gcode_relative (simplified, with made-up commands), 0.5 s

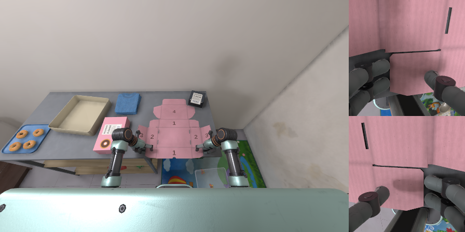R 370 -166 26, 0 35 -94, 0 -94 -35, 40, tips 0 -29 146, 12 28 147, -12 28 147. L 371 181 25, 0 -34 -94, 0 -94 34, 39, tips 0 29 145, 12 -27 146, -12 -27 146. Base. Head 0 55. Camera 122 13 761, 58 -1 -82, 0 -100 1

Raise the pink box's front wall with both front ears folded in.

T1 G91 G1 X0.1 Y9.0 Z5.9 A0.0 B0.0 C0.0 S40.4
T2 G91 G1 X0.2 Y-8.6 Z6.2 A0.0 B0.0 C0.0 S39.9
